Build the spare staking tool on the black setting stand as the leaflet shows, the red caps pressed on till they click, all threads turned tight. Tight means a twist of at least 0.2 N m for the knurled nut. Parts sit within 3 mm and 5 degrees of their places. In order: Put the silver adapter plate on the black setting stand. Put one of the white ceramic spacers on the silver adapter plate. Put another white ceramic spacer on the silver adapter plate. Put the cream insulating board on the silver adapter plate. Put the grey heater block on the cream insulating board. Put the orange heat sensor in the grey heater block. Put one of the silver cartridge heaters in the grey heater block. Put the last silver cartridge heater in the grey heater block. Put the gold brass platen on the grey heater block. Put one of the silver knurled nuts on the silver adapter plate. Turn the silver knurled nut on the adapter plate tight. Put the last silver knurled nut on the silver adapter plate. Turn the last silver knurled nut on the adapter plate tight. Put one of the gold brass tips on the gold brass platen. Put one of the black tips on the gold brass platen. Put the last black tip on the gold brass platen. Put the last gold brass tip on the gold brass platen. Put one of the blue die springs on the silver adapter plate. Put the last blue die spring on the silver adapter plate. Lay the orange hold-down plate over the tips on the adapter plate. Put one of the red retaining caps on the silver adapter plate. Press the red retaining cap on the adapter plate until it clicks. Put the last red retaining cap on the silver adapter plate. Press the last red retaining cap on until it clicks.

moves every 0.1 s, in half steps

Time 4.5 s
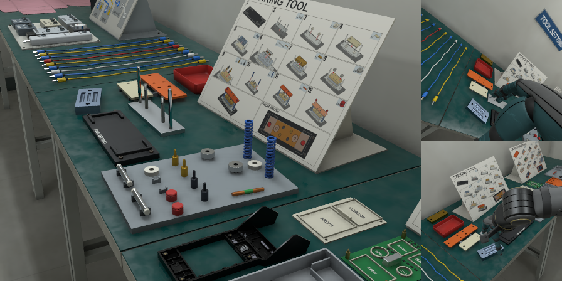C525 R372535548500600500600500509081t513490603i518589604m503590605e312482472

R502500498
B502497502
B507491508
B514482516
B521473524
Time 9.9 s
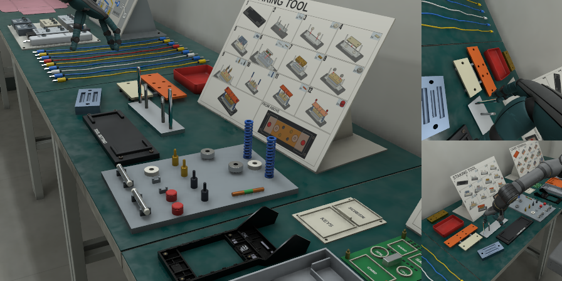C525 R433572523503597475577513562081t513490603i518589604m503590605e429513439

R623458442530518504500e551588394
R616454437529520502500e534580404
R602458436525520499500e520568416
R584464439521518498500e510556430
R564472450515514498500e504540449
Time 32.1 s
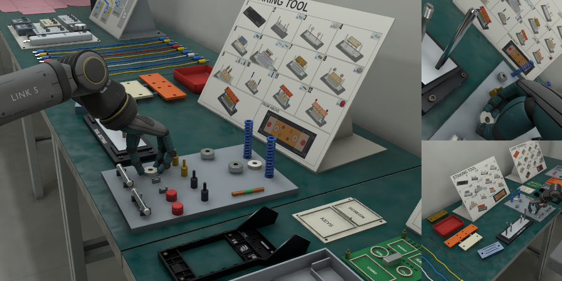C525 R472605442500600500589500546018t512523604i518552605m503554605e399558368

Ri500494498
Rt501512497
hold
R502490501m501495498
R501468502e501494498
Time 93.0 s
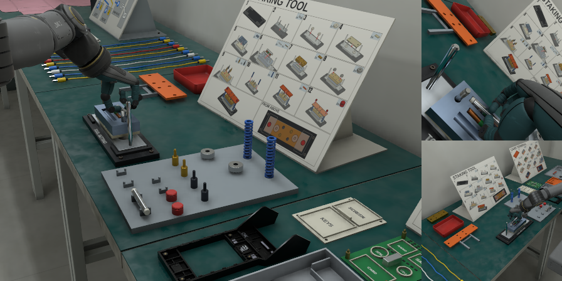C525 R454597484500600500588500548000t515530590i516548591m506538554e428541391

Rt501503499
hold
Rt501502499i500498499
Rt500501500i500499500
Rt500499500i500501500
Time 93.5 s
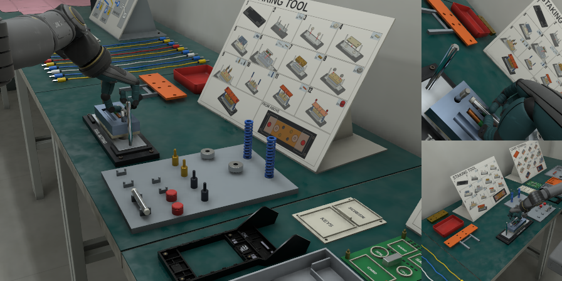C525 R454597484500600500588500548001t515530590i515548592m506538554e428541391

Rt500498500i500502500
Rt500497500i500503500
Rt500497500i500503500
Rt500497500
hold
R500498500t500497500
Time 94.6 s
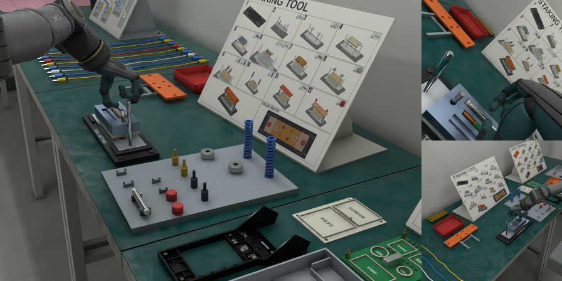C525 R455593484500600500588500548007t514525590i515552591m506538554e427539391

R515422440t500498500i499504500m500500505e451482444
R521436410500502500500m500500505e432498426
R527458391m500500504e415510418
R529484377500504500500e403518418
R530502373i500501500m500500502e398524427
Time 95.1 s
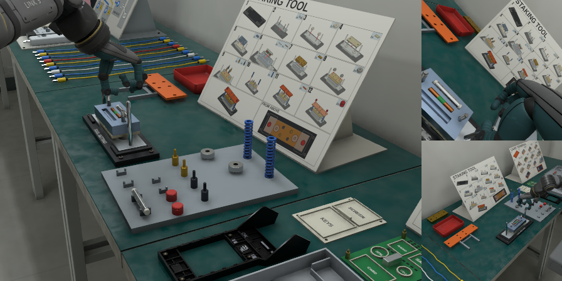C525 R459581466500600501588500547011t514523590i514556592m506537561e413538376

R532514374500504500500e399532438
R531522376e402536449
R531528376498504499500e409532461
R531534376498504499500e417530472
R529538377e423528478
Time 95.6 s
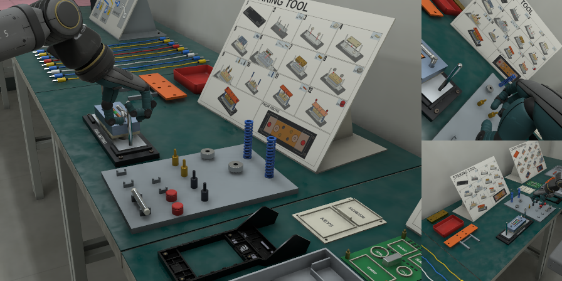C525 R466586439500600501589499545011t514523590i514557592m506537562e393545365

R528542379500504500500e433530487
R527548383e444530492
R526554395498504499500e457532496
R520558423
R512552451
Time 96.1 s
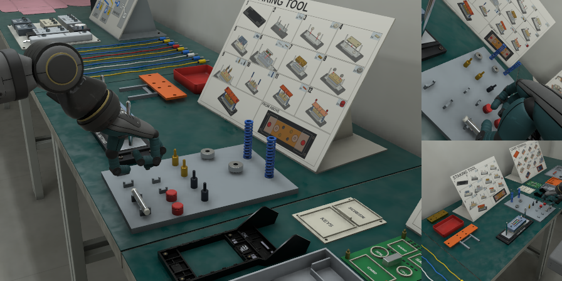C525 R471596416501600501590499543011t514523590i514557592m506537562e381552363

R507534477
R503516490
hold
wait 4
R501498502
hold
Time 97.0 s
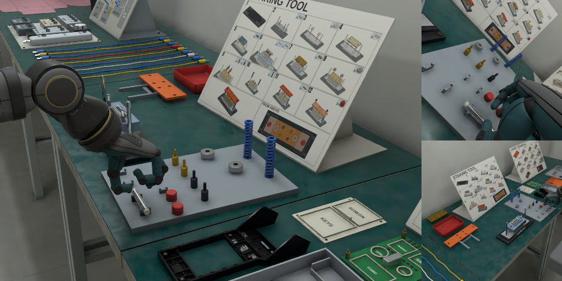C525 R472600413501600500590499543011t514523590i514557592m506537562e380553363

hold
hold
R502514501501502502500
R504528501501504502500
R504534501
R502532501
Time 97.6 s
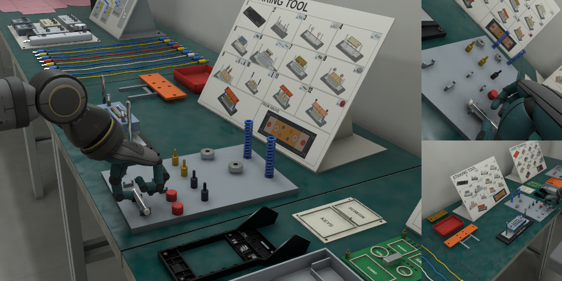C525 R472604413500600501591500541011t514523590i514557592m506537562e380554363

R502522501
hold
hold
Rt500502500i500497500
Rt501505500i501495500
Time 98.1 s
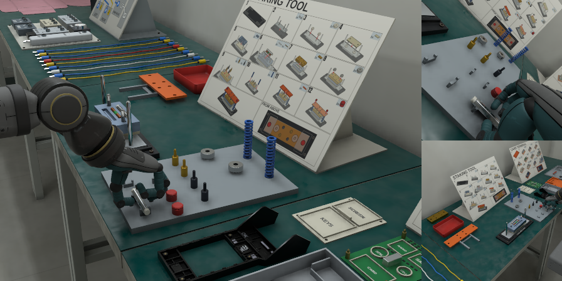C525 R472607413500600501591500541010t514524590i514555592m506537562e381555363

hold
Ri501495500
Ri500495500
Ri500495500
Rt500501500i501495500
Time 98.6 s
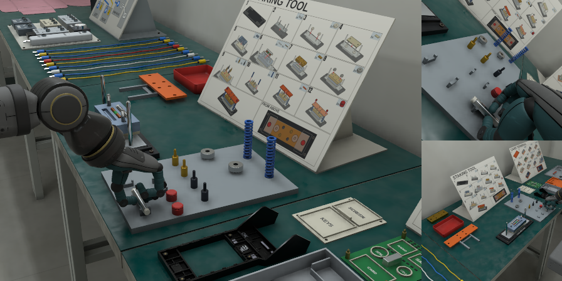C525 R472607413500600501591500541002t515528590i515548592m506537562e381555363

Rt500503500i500499500
hold
Rt500501499i500497498
Rt500502498i501495497m500500497
hold
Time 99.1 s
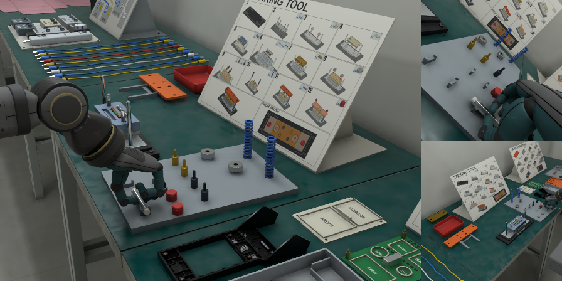C525 R472607413500600501591500541001t515529590i515547591m506537561e381555363

Rt500503499i501495498
Rm500500497
hold
Rm500500497
Rm500500497
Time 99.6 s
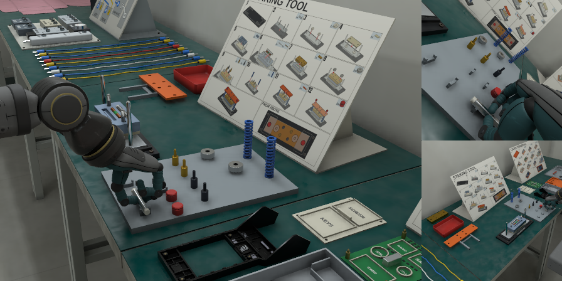C525 R472607413500600501591500541000t515529590i516547592m506537557e381555363

hold
hold
R500492500
R499482502e498498499
R497468510e502494501
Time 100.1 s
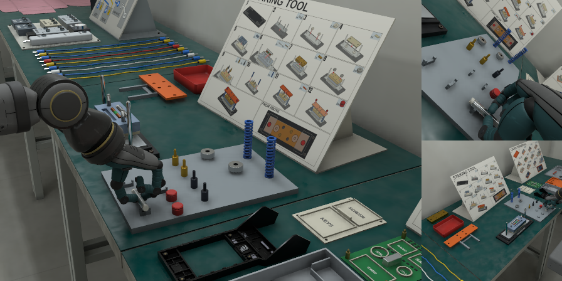C525 R472606413500600501591500541000t515529590i516547592m506537555e380555363

R494454521e502486499
R484444548e511476499
R475438574500498500500e519470499
R469440595e532470503
R463446606498496499500e544472506
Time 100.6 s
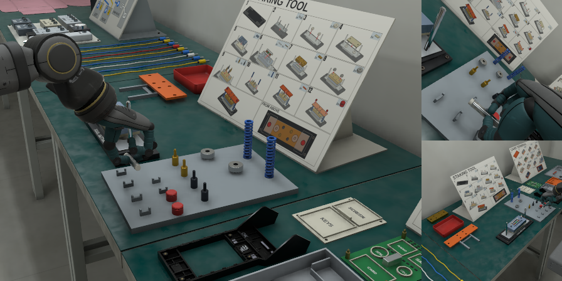C525 R468593426500600500591500542000t515529590i516546592m506537555e383550363

R461452614e555474510
R461458616500496500500
R460462618
R460464618
R460468619500496500500e594470542
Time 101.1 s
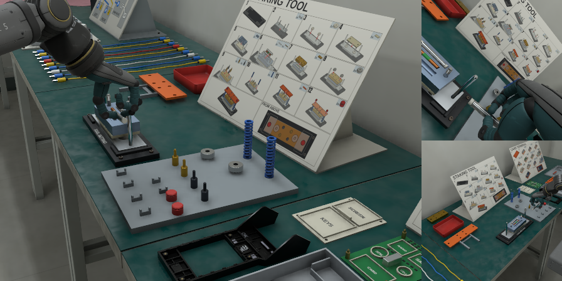C525 R459585450500600500590500544000t515529590i516546592m506537555e397543367

R460476619e600474551
R457488621500496500500
R460500619500496500500
R462526610
R467550594
